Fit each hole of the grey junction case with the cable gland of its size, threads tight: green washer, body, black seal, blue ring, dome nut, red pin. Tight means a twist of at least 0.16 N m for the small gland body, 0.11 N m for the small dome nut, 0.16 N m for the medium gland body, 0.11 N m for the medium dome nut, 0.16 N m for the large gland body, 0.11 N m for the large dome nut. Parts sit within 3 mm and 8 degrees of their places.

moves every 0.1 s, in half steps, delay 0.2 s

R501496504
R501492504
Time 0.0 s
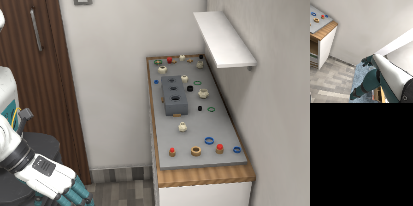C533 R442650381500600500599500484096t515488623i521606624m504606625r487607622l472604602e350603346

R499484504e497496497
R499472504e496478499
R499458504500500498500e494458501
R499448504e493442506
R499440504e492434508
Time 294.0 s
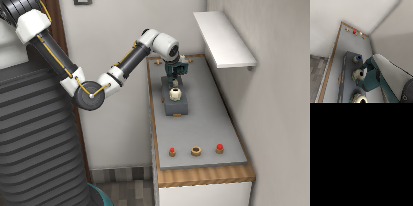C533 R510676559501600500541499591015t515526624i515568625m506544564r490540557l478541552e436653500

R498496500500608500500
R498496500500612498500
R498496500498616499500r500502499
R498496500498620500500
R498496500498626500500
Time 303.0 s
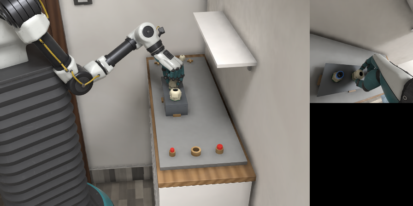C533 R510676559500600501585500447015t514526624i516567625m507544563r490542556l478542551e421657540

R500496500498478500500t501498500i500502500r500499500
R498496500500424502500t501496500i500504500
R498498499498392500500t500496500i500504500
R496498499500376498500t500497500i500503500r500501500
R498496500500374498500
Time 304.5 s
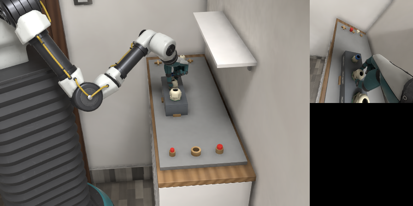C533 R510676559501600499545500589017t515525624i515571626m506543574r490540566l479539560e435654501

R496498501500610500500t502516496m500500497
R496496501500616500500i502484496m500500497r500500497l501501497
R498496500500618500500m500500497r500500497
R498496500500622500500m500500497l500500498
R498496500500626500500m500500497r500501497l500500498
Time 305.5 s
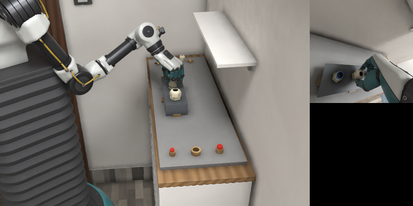C533 R510677559500600501584500446014t514526624i515567625m506544566r490541558l479540553e421657540

R498496500498472500500t501498500i500502500
R498496500500418502500t501496500i500504500
R498496499500388500500t501495500i500505500m500500502r500500502l501500502
R498496499500378498500i500505500m500500505r500498503l501500504
R498496500500376498500i500503500m500500506r500498503
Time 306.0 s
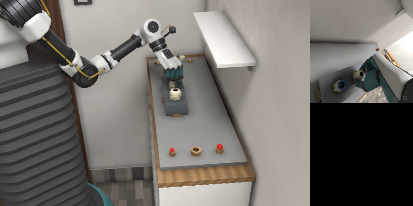C533 R510677559500600500574500433019t515523624i515570625m506544567r490541559l478539554e423655543

R498496500500376498500i500501500r500499503l500500503
R499496502500380500500m500500503
R497496503500384500500r500500502l500500502
R497496503500386500500t500505500i500495500r500501503
R496496501500386500500
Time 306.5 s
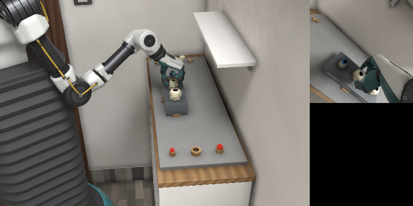C533 R510677559501600500596499527025t515519624i515575625m506543573r490539563l478539558e422661520

R498496500500394502500i500495500
R498496500502440501500t500504500i499500500
R498496500502498501500i500501500
R496498501502556501500t500501500i500497500
R497498503502590501500t500507498i501489498m500500498r500500498l500500499
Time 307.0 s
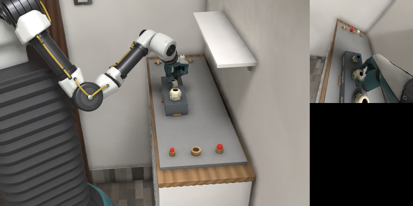C533 R510676559501600499544500590017t515524624i515571626m506543574r490540566l478539560e435654501

R497498503502608500500t502514496i502483496m500500497r500500497l501500497
R498498500500616500500t502516496i502483495m500500497r500500497
R498498500498618500500t502517496i502483495m500500497r500500497l501501497
R498496500498624500500m500500497r500500497
R498496500498626500500m500500497r500500497l500500498
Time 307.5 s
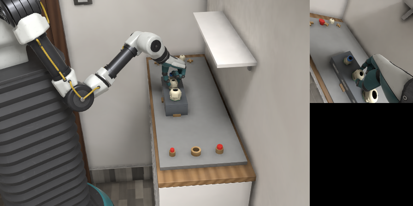C533 R510677559501600501591499542015t514526624i515569625m506543571r490540563l479539557e423661515

R498496500500628500500m500500497r500500497l500500498
R498496500500628500500
R499496502498628500500t502516496m500500498r500500498l500500498
R498496500498590500500t501508498i501492498m500500499r500500499l500500499
R498496500498532499500t500499500i500501500m500500501r500500501l500500501
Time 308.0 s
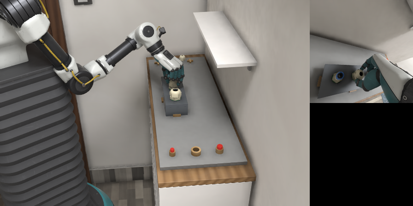C533 R510677559500600502583501444015t515526624i515568625m506543567r490540559l479540554e421657540

R498496500498464500500t500498500i500502500
R498496500498414500500t500496500i500504500
R498496499498388500500i500504500
R498496499500376498500t500496500m500500501r500500501l500500501
R498496500500376498500t501498500m500500504r500500503l500500502
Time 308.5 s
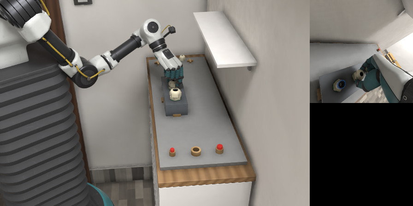C533 R510677559500600500575500434019t514523624i515571625m506543567r491540560l478540554e423655543

R498496500500376498500
R498496500500380500500m500500504r500501503l500500502
R497496503500384500500m500500503r500500503
R497496503500386500500l500500502
R497496503500384502500m500500502r500500502
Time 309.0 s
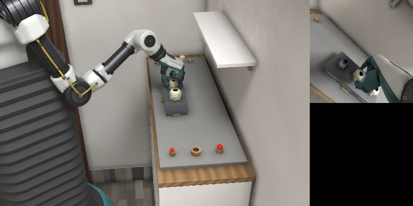C533 R510677559501600499596499529023t515520624i515574625m506543571r491540563l478540556e422661520

R498496500502396501500l501499502
R498494500502432501500
R498496500502470501500
hold
R498496500
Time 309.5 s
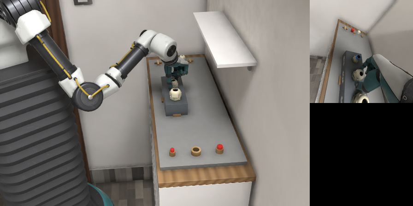C533 R510677559501600500542500591024t515520624i515574625m506543574r491540566l479539559e436653500

hold
R498496500500490500500
R498498500500474500500
R498498500500464500500
R498498500500462500500t500501500i500499500
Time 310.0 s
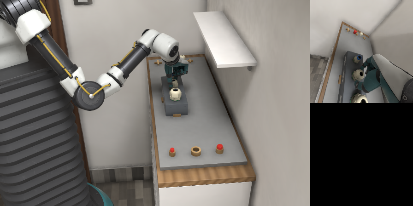C533 R510677559501600500537500593024t515520624i515574625m506543574r491540566l479539559e437653500

R499498502500472500500t500505500i500495500
R498496500500488500500
R498496500500500500500t500504500i500496500
R496496501500504500500t500503500i500495500
R496496501500506500500t500503500i501500500
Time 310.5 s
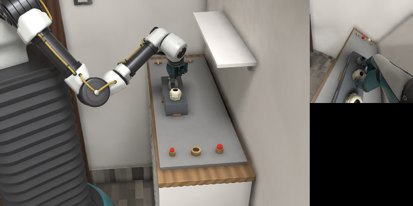C533 R510677559501600500514500599018t515523624i515570625m506543574r491540566l479539559e441650500

R498498500500506500500t500499500i500499500
R498498500500514500500t501508498i501490498m500501499r499500499l500500499
R498496500500526500500t502517496i502481495m500500497r500500497l500500497
R496496501500554500500t502522494i503477493m500500497r500500497
R496498501500586500500m500500497r500500497l501500497
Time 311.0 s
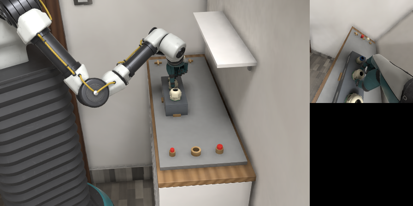C533 R510677559501600500519500598016t515525624i515569625m507543574r490540566l479539559e440650500

R496498501500608498500t502522493i504477492m500500497r500500497
R496496501500614498500m500500497r500500497l501501498
R498496500500604498500m500500497r500500497l500500498
R499496502500580500500m500500497r500500497l500500498
R499496502500558500500
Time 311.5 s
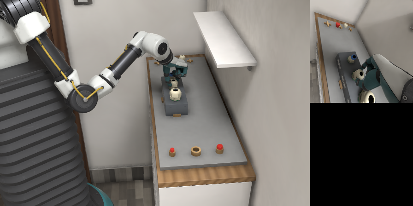C533 R510677559501600500577499564013t514527624i516568625m507543569r490540561l479540555e427659508

R498496500498544500500t505522493m500500497r500501498l500501498
R498496500498542499500
R498496500498542499500t508522493m500501498
R498496500500542500500i501478493r499501499l500501499
R498496500500542500500
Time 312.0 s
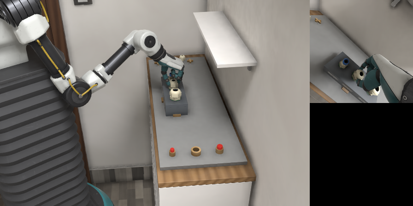C533 R510677559501600500598499517013t512527624i518567625m507544564r491540557l479540552e420661523

R498496500500538500500
R498496500498528500500t510523493m500501499r500502499
R498496499500514500500
R498496499500506500500
Rt513523493i501479493
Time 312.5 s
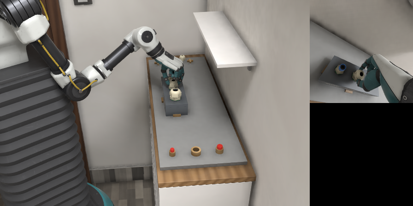C533 R510677559501600500599499486014t510526624i517567625m507545563r490542556l478541551e419660532

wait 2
Rt509514497i501487497
Rt501503500i500498500
Rt500498500i501502500
Rt500497500i500503500
R496496501t501493500i500507500m500499502r500499501l500499501
Rt503493500i499507500m500499505r500499502l501498503
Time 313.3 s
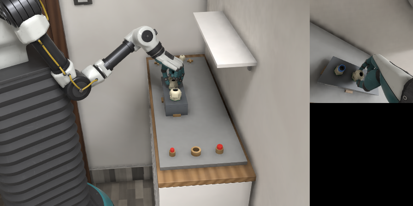C533 R510677559501600500599499484017t510525624i517568626m507545563r490543556l478541551e419660532

Rt504496500i499504500m500500506r500498506l500498505
Rm500500506r500499504
Rt502501500i499499500m500500506l500500502
Rm500499505r500500502l501500502
R498488500
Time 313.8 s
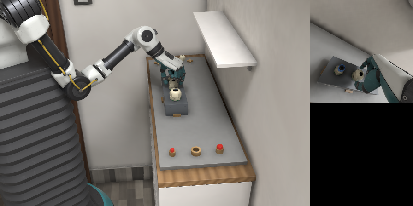C533 R510677559501600500599499484027t514518624i516576626m507545569r490541561l478539555e419660532

R499464502r500500502
R502436508500494498500t501502500i500497499r500499504l500500503
R511414522500480498500t501508499i501490498m500500499r500500502l500500501
R520412534498466500500t500502500i500497500m499500500r500500502l500500502
R526426541498458500500t501509499i501491499m500500499r500500499l500500499
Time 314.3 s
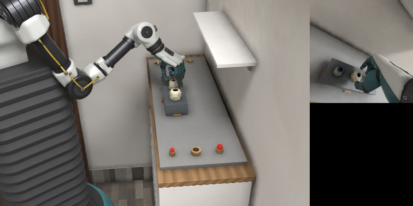C533 R510671559501600500599499485025t515519624i515574626m507544574r490540564l479539558e421659534

R526456543500456500500t499498501i499504501m500500501r500500501l500500501
R526492543500456500500
R526522541500458500500
R523546538500462500500t500498500
R520552532502468500500
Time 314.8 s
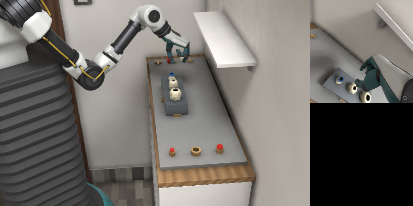C533 R517658569501600500599499517019t515523624i515570625m506543574r490540566l478539560e432653538

R514546524502476500500
R508532517501484498500
R502514508500492498500
hold
hold
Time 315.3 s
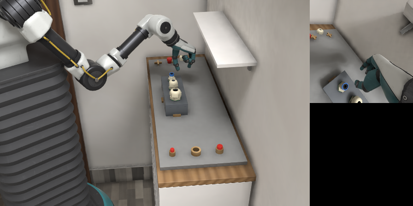C533 R522669576500600500591500541021t515521625i515572626m506544574r490540566l478539560e434653536

hold
B501500503
B506501514
R499498502 B514502532
R501500506500500500500 B521503549
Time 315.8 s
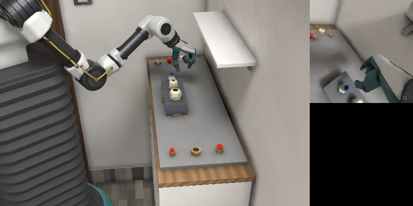C533 R522669577501600500591499542021t515521625i515572626m506544574r490540566l478539560e434653536

B525504560
B527504564
B525504560
B521503550
B514502535
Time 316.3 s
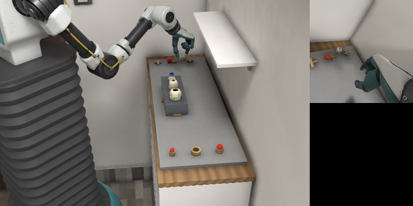C533 R523670615501600500581499559021t515521625i515572626m506544574r490540566l478539560e442653555

B506501516
hold
hold
hold
hold
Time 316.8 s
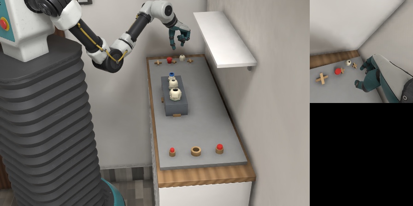C533 R519669631501600500576499565021t515521625i515572626m506544574r490540566l478539560e446653567

hold
hold
hold
hold
hold
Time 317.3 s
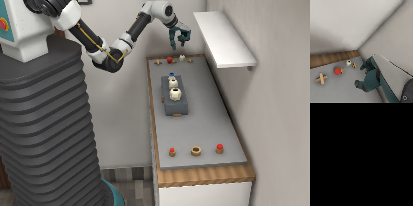C533 R520670631501600500576499565021t515521625i515572626m506544574r490540566l478539560e446653568

hold
R500502510500492500500
R504508519500484500500
R507514531500472500500
R511518539500466500500
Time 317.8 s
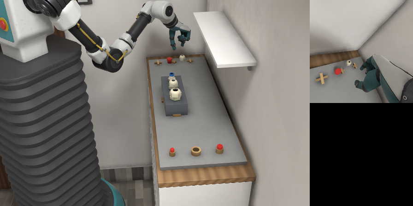C533 R520670632501600500574499568021t515521625i515572626m506544574r490540566l478539560e446653568

R512520542500462500500
R513522546501460498500
R511522547501460498500
R510524545500460500500
R511522540500464500500
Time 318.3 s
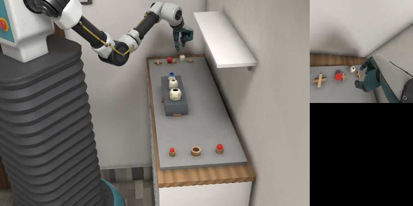C533 R523676642501600500551500586021t515521625i515572626m506544574r490540566l478539560e452648571

R510524535502470500500
R505526523502478500500
R501528512
R499518502500496498500
hold
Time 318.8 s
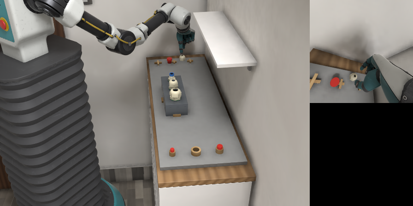C533 R526683650500600500527500596021t515521625i515572626m506544574r490540566l478539560e459639578

hold
hold
R496516501500502500500
R496534501500504500500
R496544499500504500500
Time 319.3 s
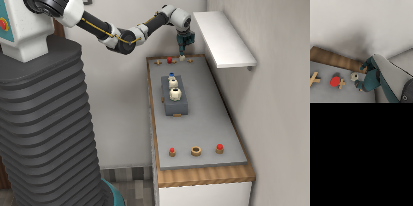C533 R526685651501600500526500596021t515521625i515572626m506544574r490540566l478539560e459639578

R498536499
R496520499
hold
hold
Rt500506500i500494500
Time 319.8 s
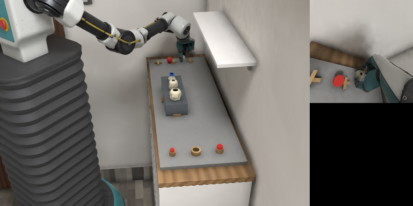C533 R526694651501600500528500596021t515521625i515572626m506544574r490540566l478539560e458639578

hold
Rt500506500i500494500
Rt500505500i500494500
Rt500501500i500498500
Rt500507498i501491498m500500499r500500499l501500499
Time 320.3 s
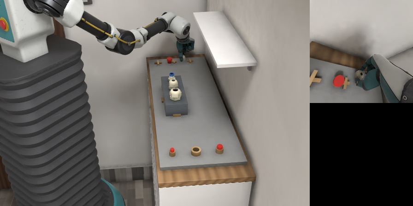C533 R526693651501600500528500596013t515527625i515567626m506544574r490540566l478539560e458639578

Rt501515496i502484495m500500497r500500497l501500497
Rt502521493i503480492
Ri503481493m500500497r500500497l501500497
Rt502522493i503480493m500500497r500500497l501500497
R498490499m500500497
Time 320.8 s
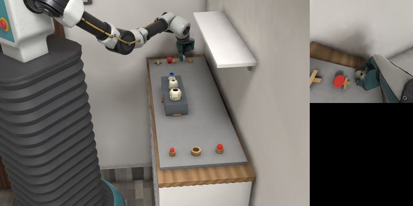C533 R526694651501600500528500596011t515528624i515564625m507544571r490540563l479539557e458639578

R498472499t502521494m500500497r500500497l500500498
R498450499
R498428500m500500497r500500497l500500498
R496418499
R496426499m500500497r499501498l500501498
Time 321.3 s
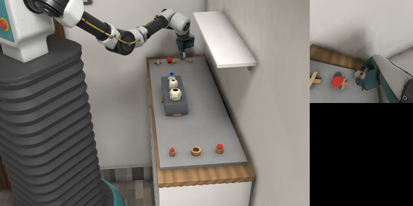C533 R526688651501600500528499596010t515528624i515565625m507544567r491540559l479539554e458640578

R496444499
R498470500
Rm500501499r500501499l500501499
hold
hold
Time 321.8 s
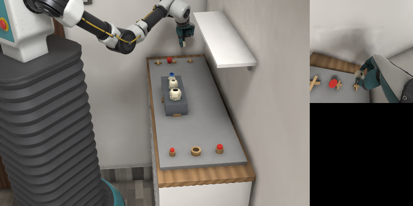C533 R526675651501600500528500596010t515529624i515565625m507544564r490541557l479540552e459639578

Rr500502499l500501500
B498502495
B492509481
B485517464
B481522453
B482521456
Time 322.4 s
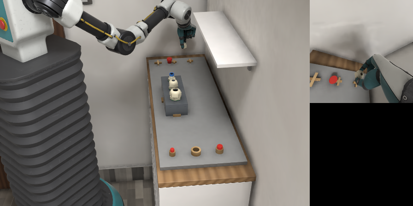C533 R527676645500600500532500595011t515529624i515565625m507545563r490543556l478542551e457639577

R494494499 B488514471
hold
hold
hold
hold
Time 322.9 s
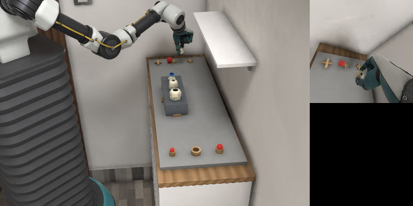C533 R522674629502600500541499591011t515529624i515565625m507545563r490543556l478542551e448638567

hold
hold
hold
hold
hold
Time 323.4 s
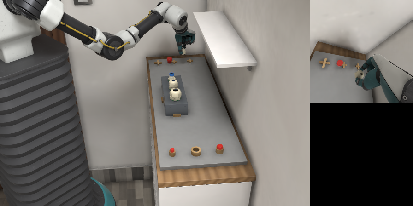C533 R524675629501600500541499591011t515529624i515565625m507545563r490543556l478542551e448639567

hold
hold
R489492480499498496500
R480490459496496493500
R474488430495494489500
